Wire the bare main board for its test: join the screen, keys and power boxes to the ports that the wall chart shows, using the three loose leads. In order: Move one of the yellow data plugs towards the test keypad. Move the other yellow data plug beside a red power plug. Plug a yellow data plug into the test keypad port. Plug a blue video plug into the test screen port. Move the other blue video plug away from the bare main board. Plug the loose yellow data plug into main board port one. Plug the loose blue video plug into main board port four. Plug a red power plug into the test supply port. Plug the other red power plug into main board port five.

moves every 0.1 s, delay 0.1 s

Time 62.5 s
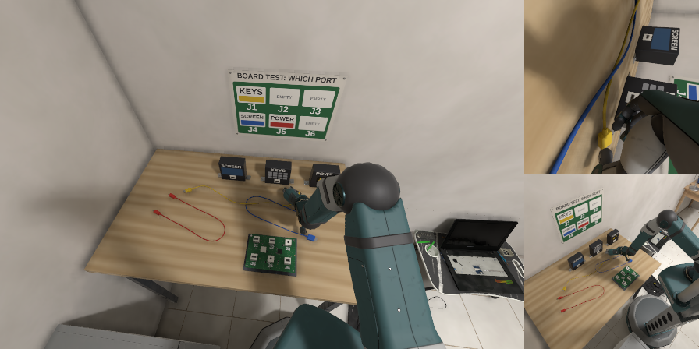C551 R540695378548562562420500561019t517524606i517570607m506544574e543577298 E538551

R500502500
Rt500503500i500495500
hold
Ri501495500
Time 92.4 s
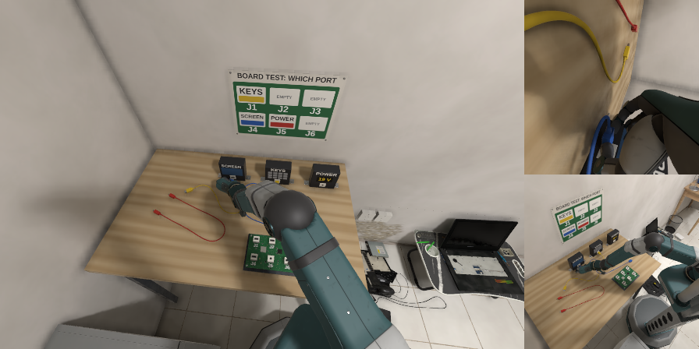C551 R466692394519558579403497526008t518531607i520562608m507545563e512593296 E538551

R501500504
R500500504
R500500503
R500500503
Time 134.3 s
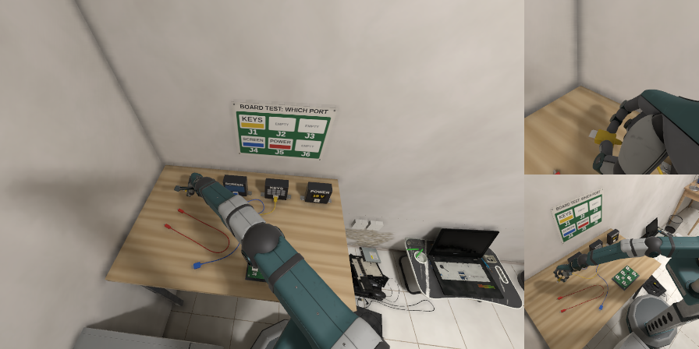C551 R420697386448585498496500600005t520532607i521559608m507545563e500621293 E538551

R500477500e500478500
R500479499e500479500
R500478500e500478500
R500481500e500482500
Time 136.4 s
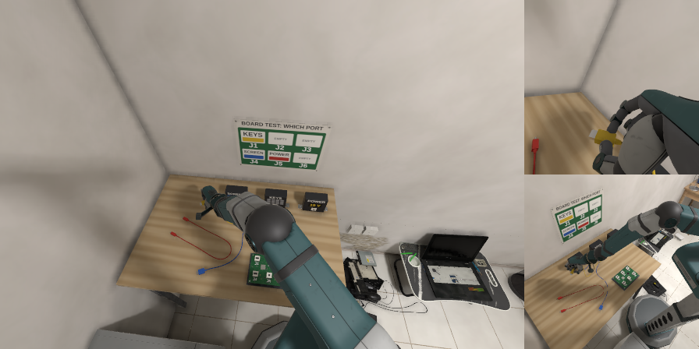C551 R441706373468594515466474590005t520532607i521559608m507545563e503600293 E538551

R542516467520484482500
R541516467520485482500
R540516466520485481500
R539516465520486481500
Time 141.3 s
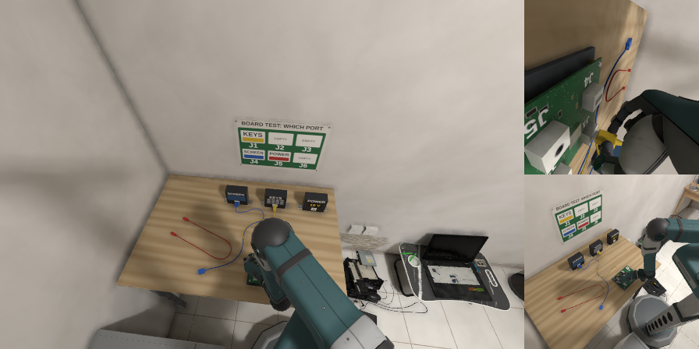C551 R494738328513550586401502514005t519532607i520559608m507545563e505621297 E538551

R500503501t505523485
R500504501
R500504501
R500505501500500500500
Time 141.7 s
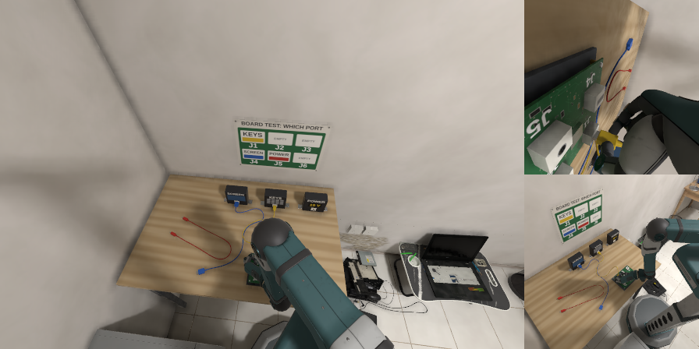C551 R493738328513550586401502514005t518532607i518559609m507545563e505621297 E538551

R500506501
R500507501
R500508501
R500508501t502522485i505477483
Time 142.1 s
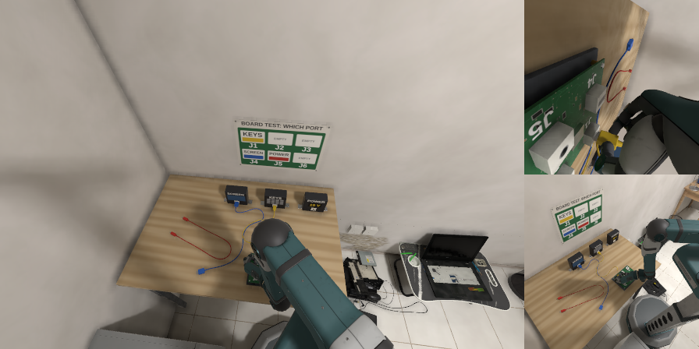C551 R493738328513549586401502514005t518532607i518560609m507545563e505622297 E538551

R500507501
R500507501
R500507501
hold
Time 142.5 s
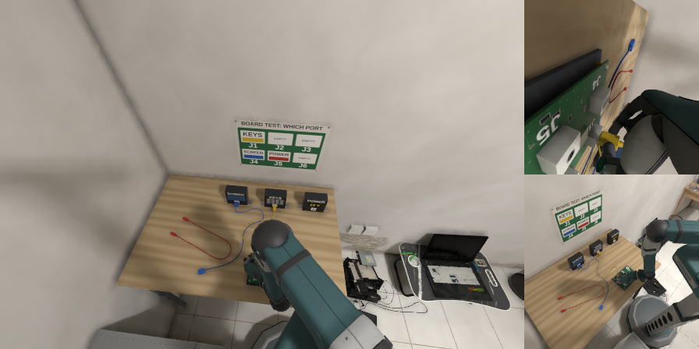C551 R493740328513549586401501514005t516533607i518560609m507545563e505623297 E538551

hold
hold
R500503501
R500501501t504517490i504482488
Rt501506497i501493497
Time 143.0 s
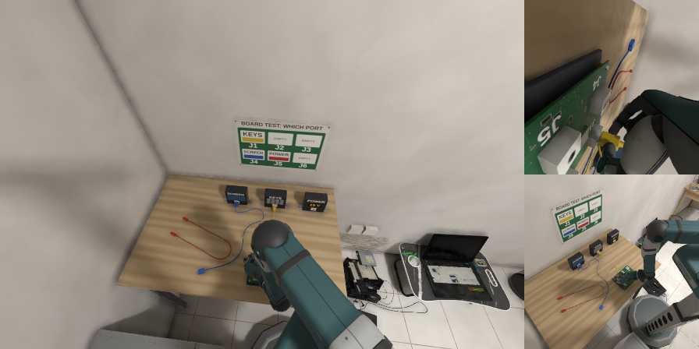C551 R493740328513550586401501514005t516533607i519560609m507545563e505623296 E538551

Rt500499500i500501500
Rt500496501i500503500
Rt500494501i500506500
Rt501494499i499507499m500499505
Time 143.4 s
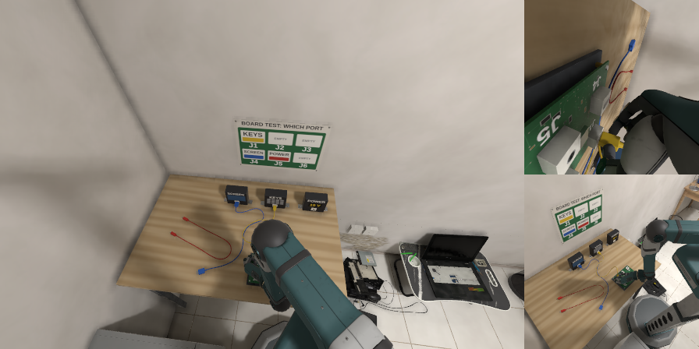C551 R493740327513550586401502514008t515530608i518561609m507545563e505623296 E538551

Ri499504499m500500506
Rt502501499m500500506
R501499499m500500506
R500497496500499500500m500499505
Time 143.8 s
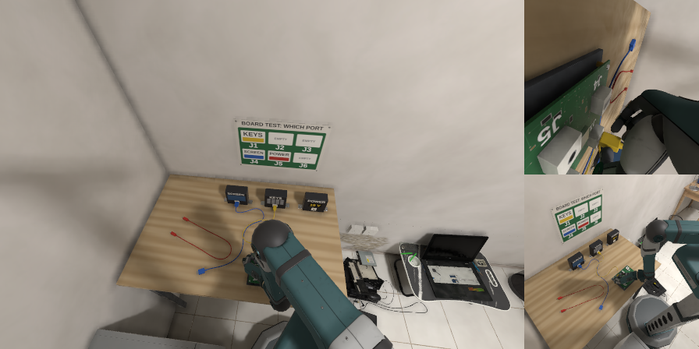C551 R494740327513550586401502514014t517526607i517567608m507544569e505623296 E538551

R499494491
R498490486500498500500
R498487483500497500500t500498500i500501500m500500501
R498489484500497500500
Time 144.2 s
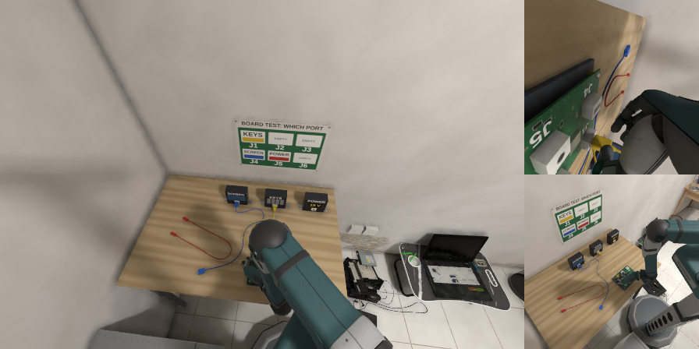C551 R493736323511550586401502512013t517528606i517567608m507543574e504621295 E538551

R499492488500498500500
R499495494
hold
hold
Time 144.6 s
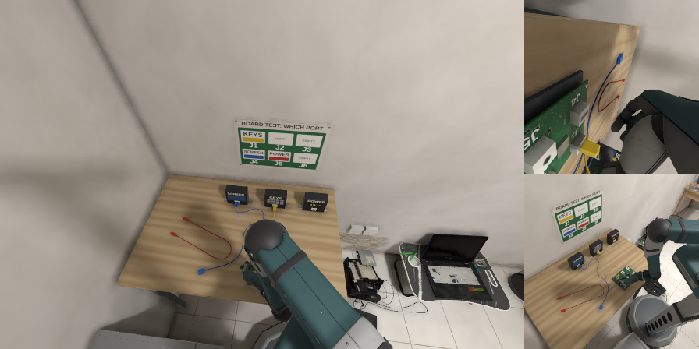C551 R492733319509550586400502509015t517526606i517568608m507543574e502618294 E538551

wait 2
R495500501495502505500t499495500i499505499
R488499503489506510500
R481498504483509516500
R475498504478512520500t500499500
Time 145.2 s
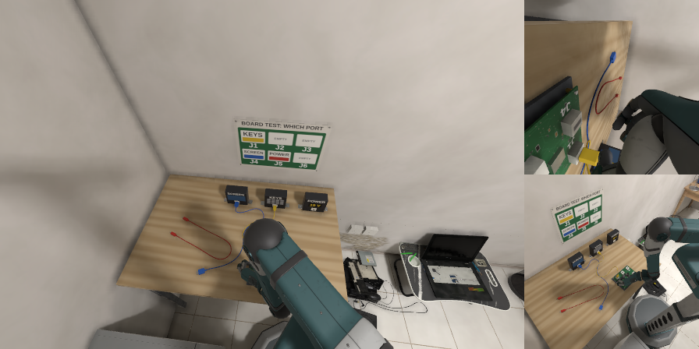C551 R489734319508560580401493515021t516522606i517572607m507543574e501616293 E538551

R472498504475514522500
R472498503475515522500
R471498502475516521500
R471498501475517520500
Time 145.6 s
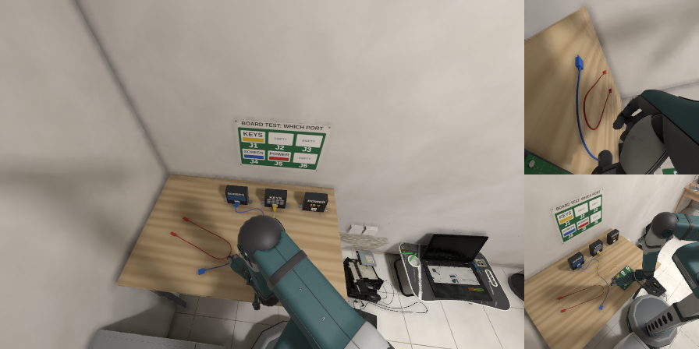C551 R479734320500582557411474538022t516521606i517573607m507543574e499608291 E538551

R470498500475517520500
R470499499475518519500
R470500498475519519500
R469502498475520518500
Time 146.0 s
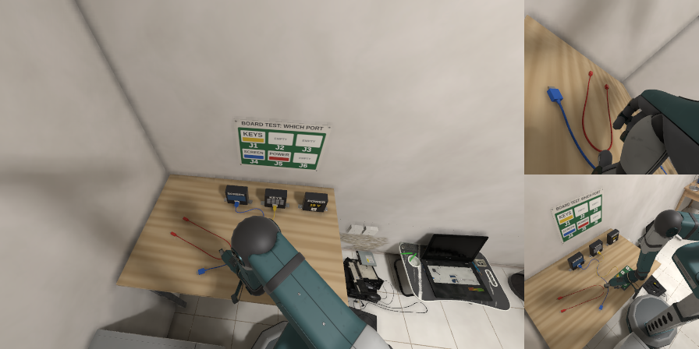C551 R464734319481596521438472573022t516521606i517573607m507543574e496604288 E538551

R469506498475520517500
R470510498476520516500
R476512499481517513500
R484512499486513509500
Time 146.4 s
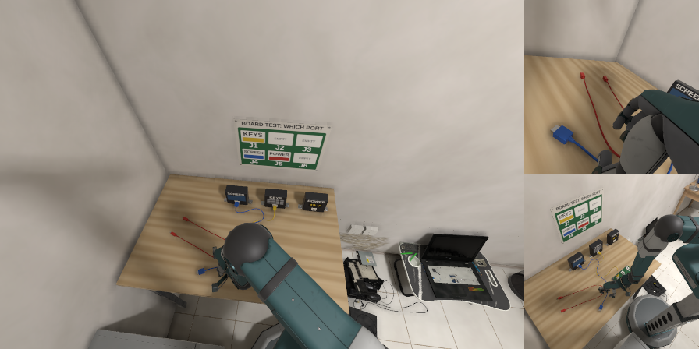C551 R450737318460592496468490594022t516521606i517573607m507543574e493605285 E538551

R492507500493507505500
R498502500
hold
R500500500500500500500
hold
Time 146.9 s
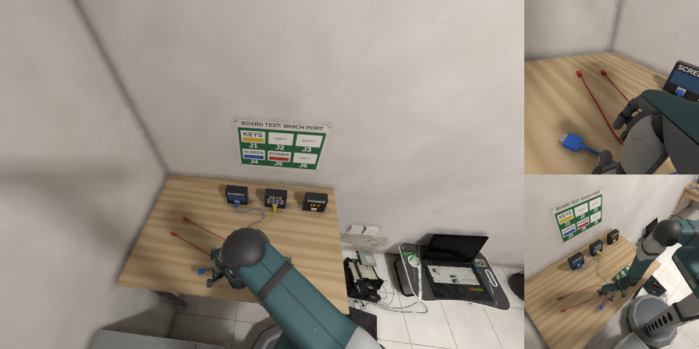C551 R446740318454588491476497597022t516521606i517573607m507543574e491609284 E538551

hold
R495503499
R489506497499499501500
R481510495498499501500
R477512493498498501500
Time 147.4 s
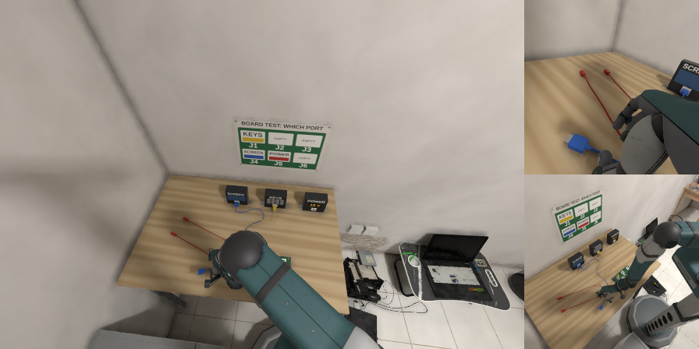C551 R444741317453588490476498597022t516521606i517573607m507543574e490611284 E538551

R479512494499498501500
R484512495499499501500
R490511496
R495509498
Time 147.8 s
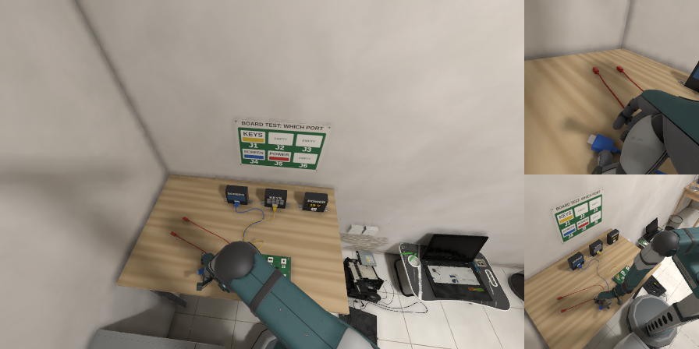C551 R435747315452587487473500596022t516521606i517573607m507543574e487617281 E538551

R498508499500500500500
R499507500
hold
R500501500
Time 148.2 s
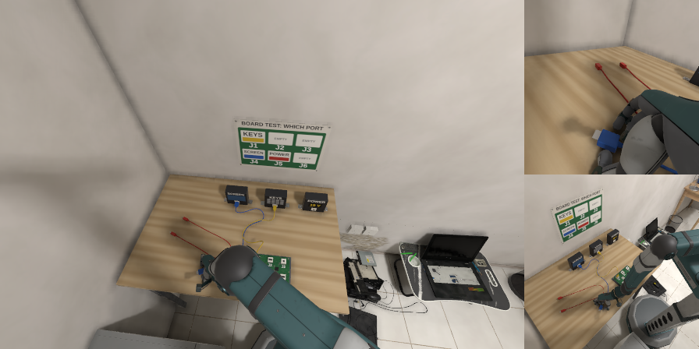C551 R434751314452587486473500596022t516521606i517573607m507543574e486621280 E538551

hold
Rt501505500i501495500
hold
Ri501495500
Rt500502500i500495501
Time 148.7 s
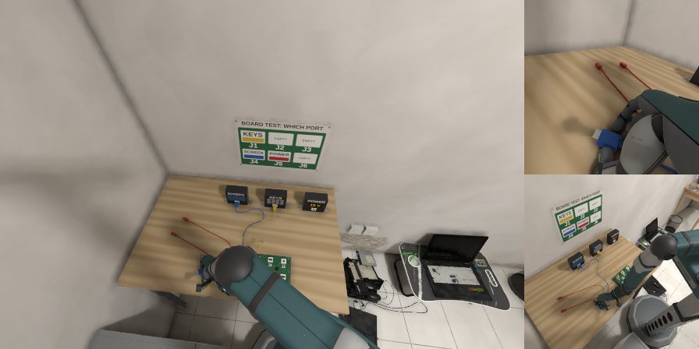C551 R434751314452587486473500596017t517525607i517569607m507543574e486621280 E538551

hold
Rt500502500i500495500
Rt501503500i501494500
Rt501503500
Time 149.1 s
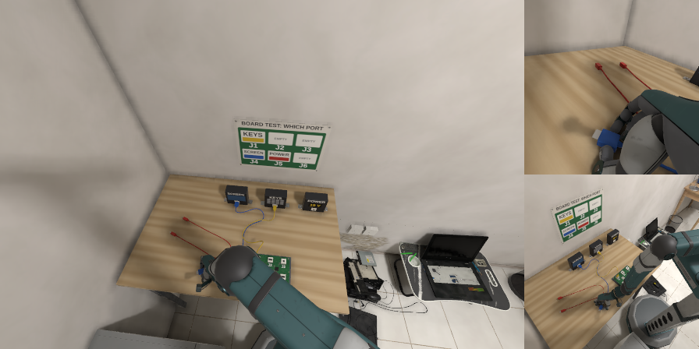C551 R434751314452587486473500596011t517528607i518563608m507543574e487621280 E538551

Rt500499499i500499499
Rt500504498i501496497m500500499
Rt500509496i501491495m500500497
Rt501513495i502489494
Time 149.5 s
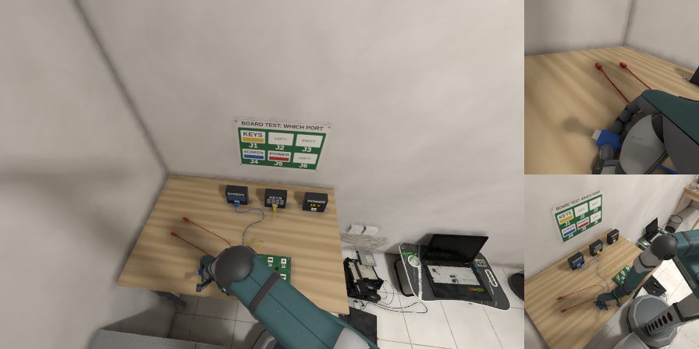C551 R434751314452587486473500596009t518529606i518561608m507543574e487621280 E538551

R500501499m500500497
R500502499t501513494i503486493m500500497
Rm500500497
R500502500500500500500m500500497
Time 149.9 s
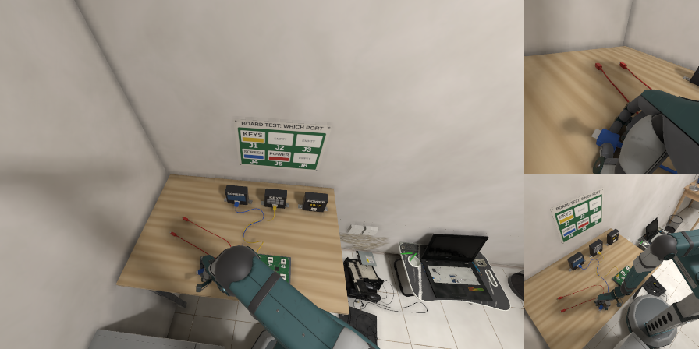C551 R433751314452587486473500596008t518530607i519561608m507543569e486622280 E538551

hold
Rm500500497
hold
R501495500501499499500m500500497
R503484499502498499500
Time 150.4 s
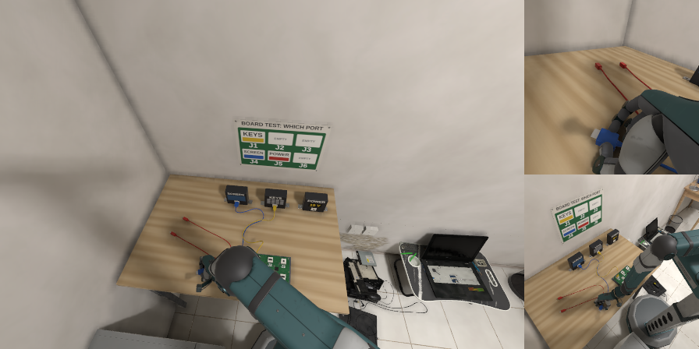C551 R434751314452587486473500596007t519530607i520561608m507543566e486622280 E538551

R511477499507494496500
R523479499515487492500m500501499
R530484499520483489500
R533488500521482487500
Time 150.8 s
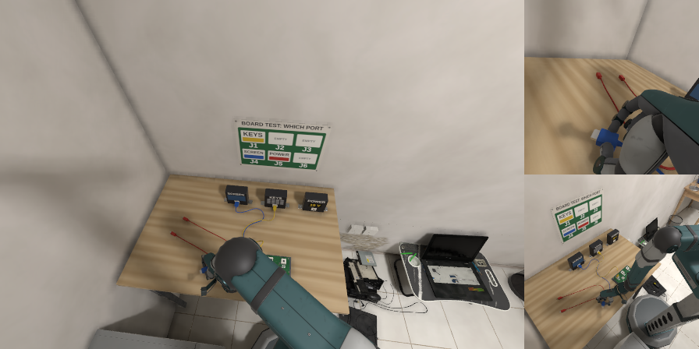C551 R441742314461592495460488591007t518531607i520562609m507544563e488613281 E538551

R533490500522483486500
R533492500522483486500
R533492499521484486500
R533492499521485485500
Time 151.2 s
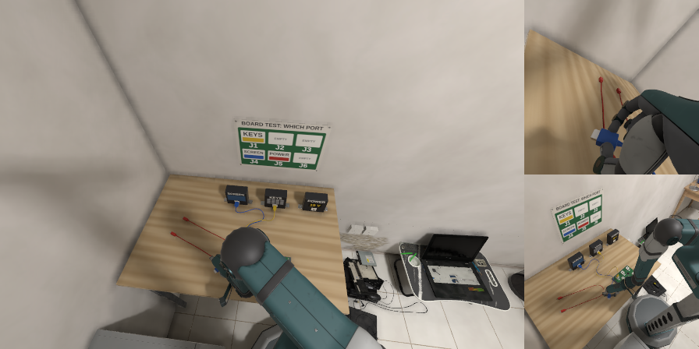C551 R456738315479596518435473571008t518531607i520562609m507544563e491608284 E538551

R533493498522485485500
R532493498522485484500
R532493497521486483500
R531493496521486483500
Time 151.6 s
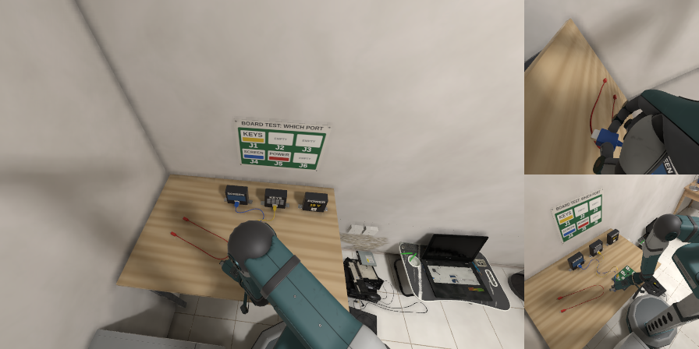C551 R470735315494589545415472544008t518531607i520562609m507544563e494606287 E538551

R531494495522487483500
R531494494522487483500
R530495493521488482500
R529498493521489482500
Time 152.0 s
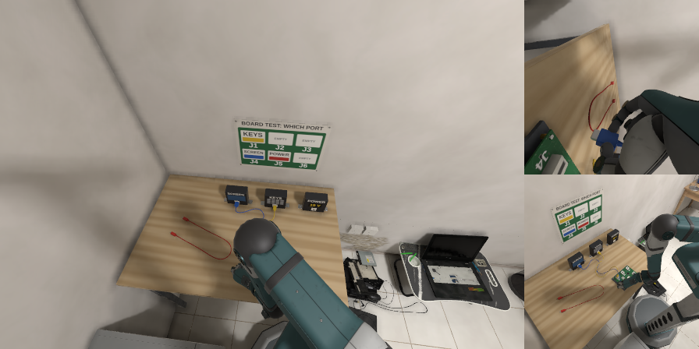C551 R484731313504571571403486519008t518531607i520562609m507544563e497609290 E538551

R523503494517491486500
R513509497509495492500
R505510500503499497500
R502506501501500499500
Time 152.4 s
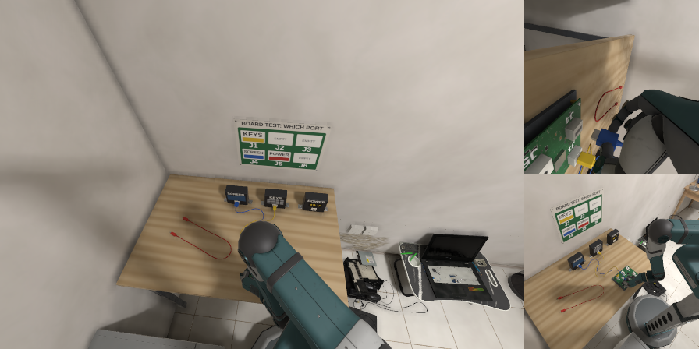C551 R491732311506555584400501507008t518531607i520562609m507544563e499616292 E538551

hold
hold
hold
R501501500500501501500
R502503500499502503500t502512494i501485491m500501499
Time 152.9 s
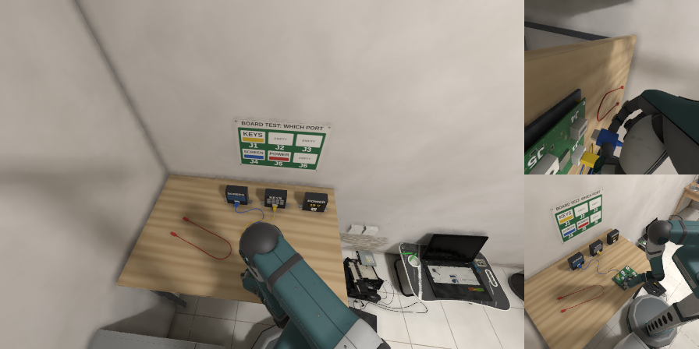C551 R492733312506554584400501507008t518531607i520562609m507544563e499618292 E538551

R502505499499502504500
R501506499
R500505500
R500505500
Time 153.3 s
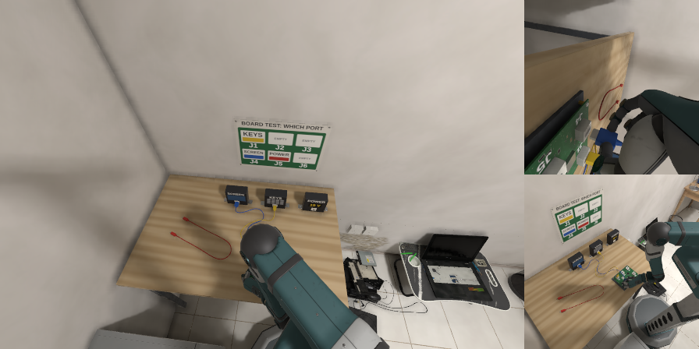C551 R492735312506555583400497509008t519530607i523561609m507545562e499621292 E538551

R500504500
R500502500
R499502500
hold
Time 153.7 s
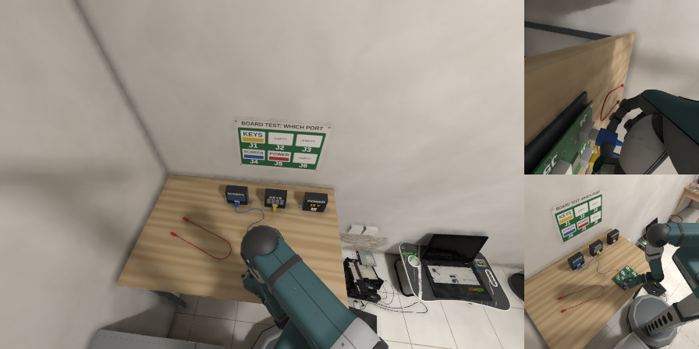C551 R492737312506555583400497509008t519531607i523561609m507545562e499622292 E538551

R499502500
R499503500
hold
R499503501t504512494
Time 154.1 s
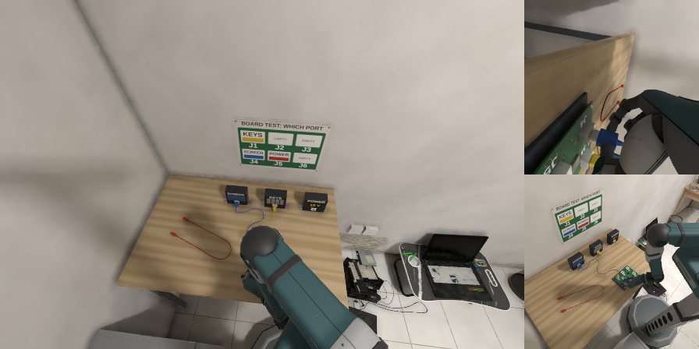C551 R492737312506555583400497509008t518531607i523561609m507545562e499622292 E538551

R500504502
R500500500
hold
hold
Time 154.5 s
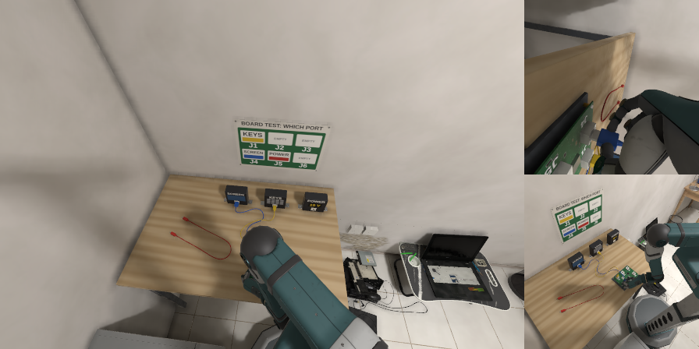C551 R492737311506555583400497509008t518531607i523561609m507545562e499622292 E538551

hold
hold
hold
R500496500
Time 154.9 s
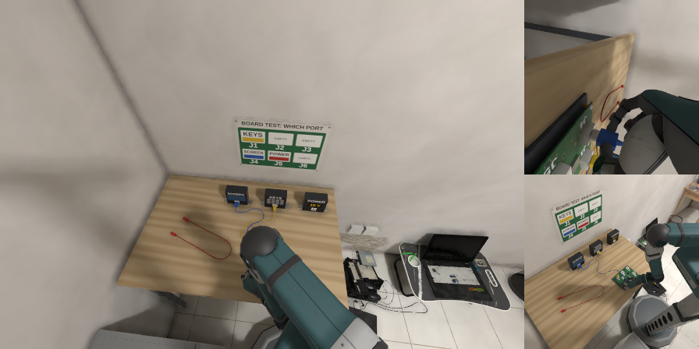C551 R492737311506555583400497509008t519530607i523561609m507545562e499622292 E538551

R500493500
R500494501
hold
Rt504512494
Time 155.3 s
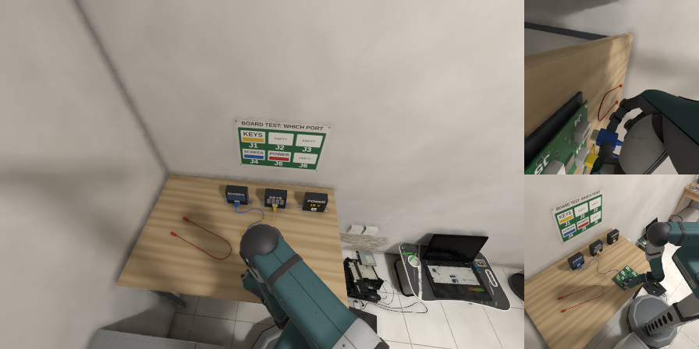C551 R492735312506555583400497509008t519530607i523561609m507545562e499620292 E538551

hold
hold
hold
hold
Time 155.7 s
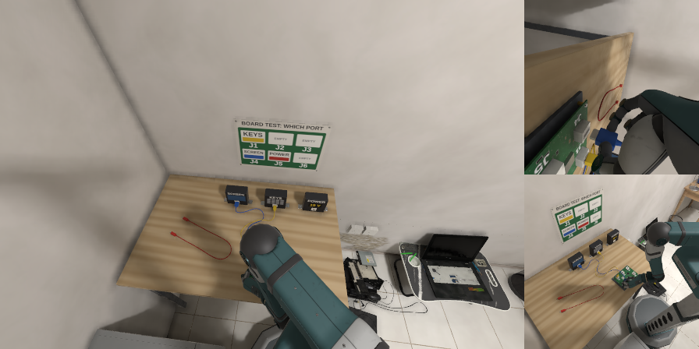C551 R492735311506555583400497509008t520530607i523561609m507545562e499620292 E538551

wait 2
R501501500
R502502499
R502503499
R501504499
R500503500
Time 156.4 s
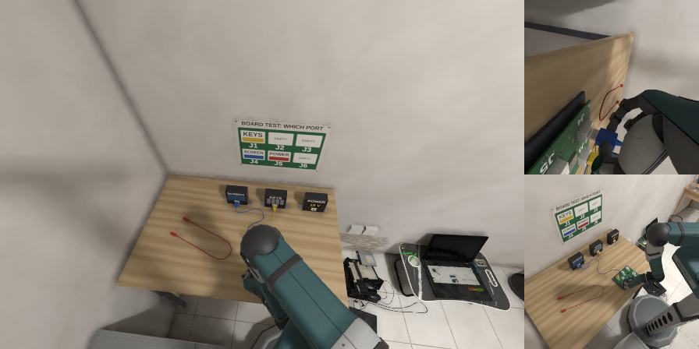C551 R493736311506555583400497509008t520530607i523561609m507545562e499621292 E538551

R500502500
R500501500
R499501500
hold
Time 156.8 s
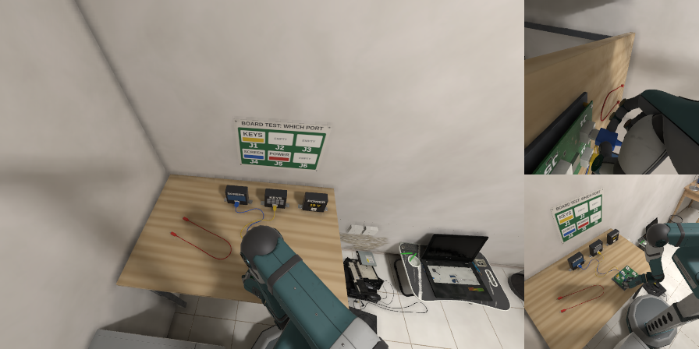C551 R492737311506555583400497509008t520530607i523561609m507545562e499622292 E538551

R499502500
hold
R500503501
R500504501
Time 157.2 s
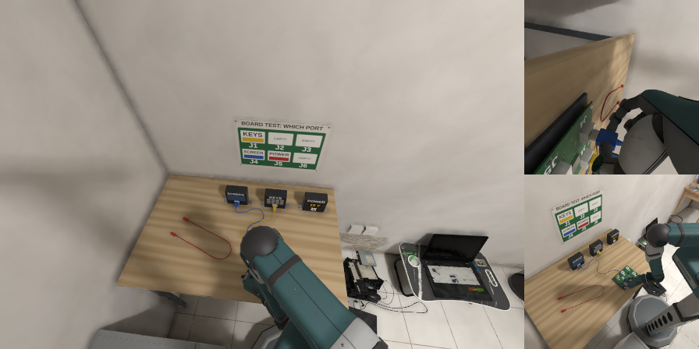C551 R492737311506555583400497509008t520530607i523561609m507545562e499622292 E538551

R500500500
R499500501
hold
hold
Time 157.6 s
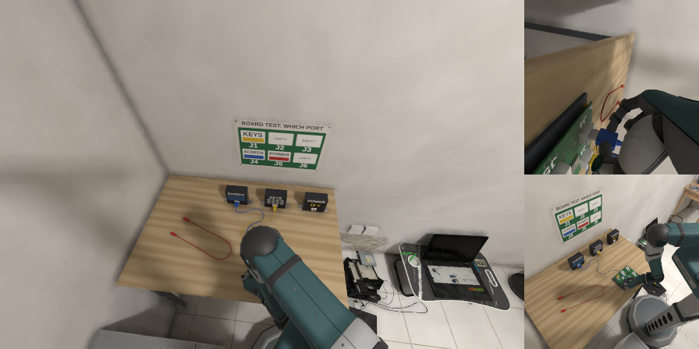C551 R492737311506555583400497509008t520530607i523561609m507545562e499622292 E538551

hold
hold
R500497501
R500494501
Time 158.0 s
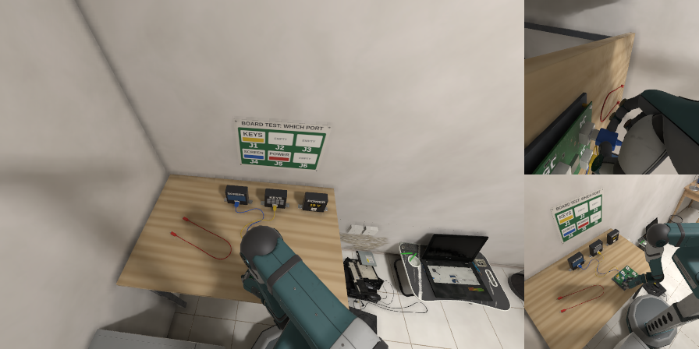C551 R492737311506555583400497509008t520530607i523561609m507545562e499622292 E538551

R501494501
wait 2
R500500500
hold
R500502501499500500500
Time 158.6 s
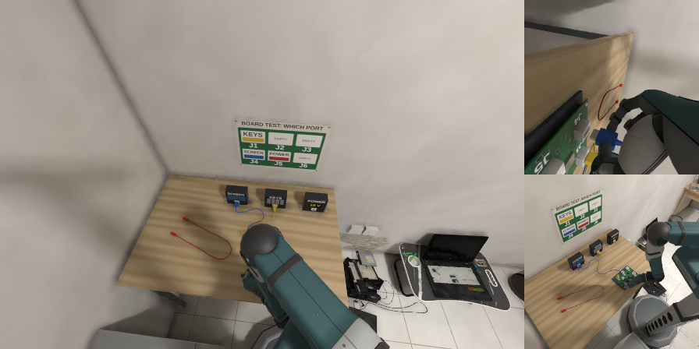C551 R492735312506555583400497509008t521530607i523561609m507545562e499620292 E538551

R500503502
R500504501
R500504500
R500503500
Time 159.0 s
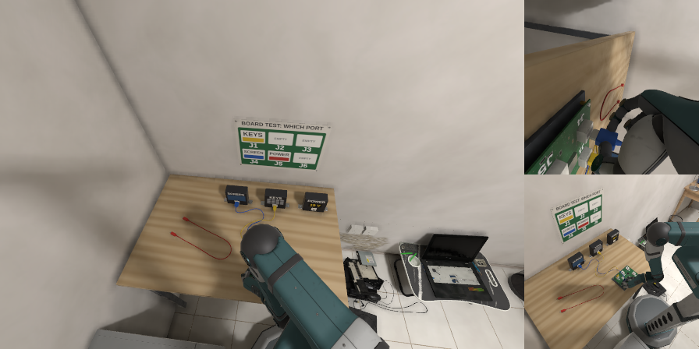C551 R492736312506556583401497510008t521530607i523561609m507545562e499621292 E538551

hold
R499501500
hold
R499501500
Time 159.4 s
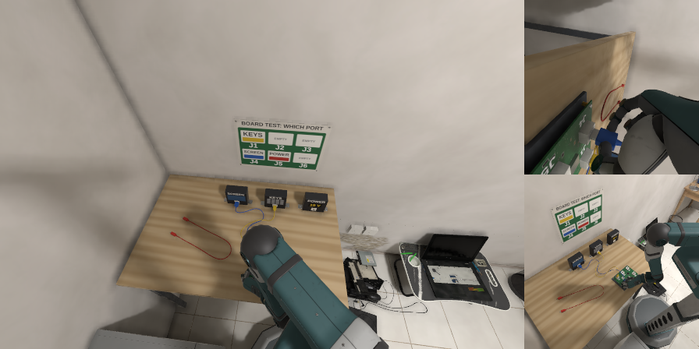C551 R492737312506556583400497510008t521530607i523561609m507545562e499621292 E538551

R499502500
hold
R500503501
hold
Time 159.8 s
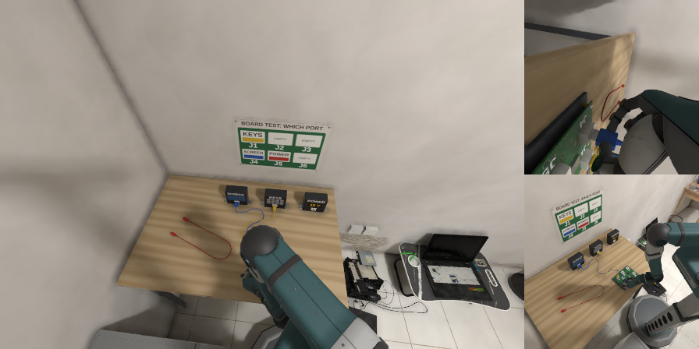C551 R491737312506556583400497509008t520530607i523561609m507545562e499622292 E538551

R500503501
R500504501
R500500500
hold
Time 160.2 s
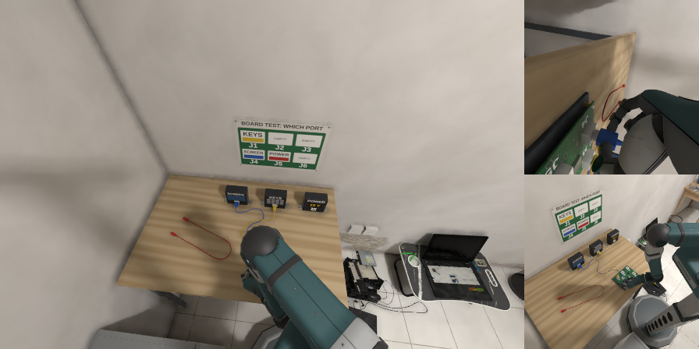C551 R492738312506556583400497509008t520530607i523561609m507545562e499622292 E538551

R500499501500500500500
hold
hold
hold
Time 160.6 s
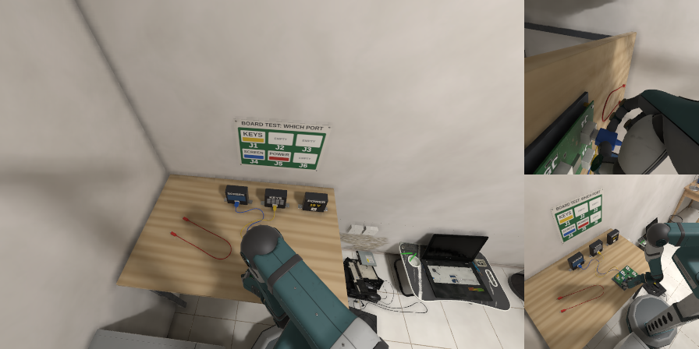C551 R492737312507556583400498510008t521530607i523561609m507545562e499622292 E538551

hold
Rt503519490i500480486m500500501
Rt504523487i501477483
hold
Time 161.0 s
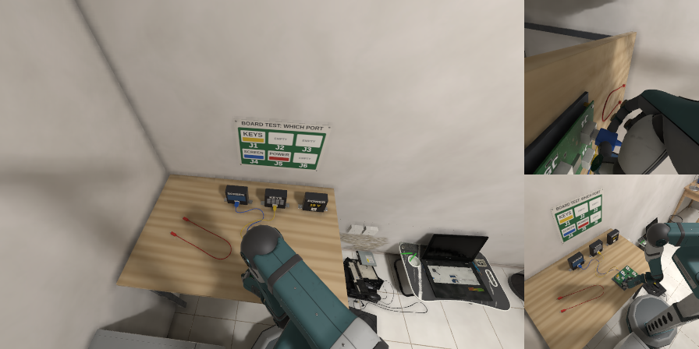C551 R492737312507556583400498510008t521530607i520561608m507545563e499622292 E538551

R498501501t503524485i504479485
R498502501i505480486
R498503501
R498504501
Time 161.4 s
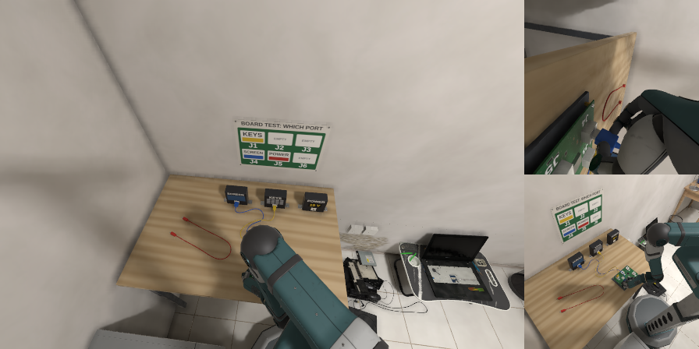C551 R492737312507556583400498509009t522529608i518560608m507545563e499622292 E538551

R498505501
R498506502
R498506502t499524485i505479485m500500499
R498506502
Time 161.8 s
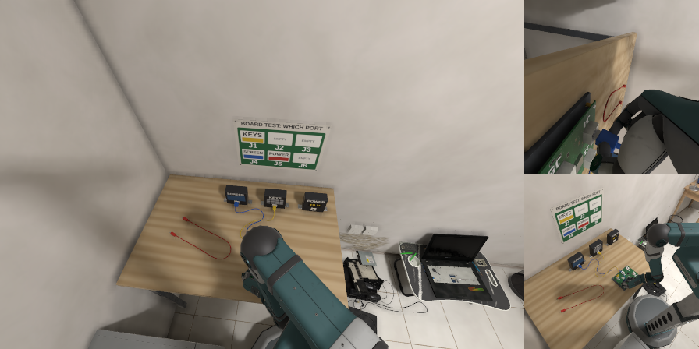C551 R492738312506556583400498509009t522529608i518560608m507545563e499623292 E538551

R498507502
R499507502
hold
hold
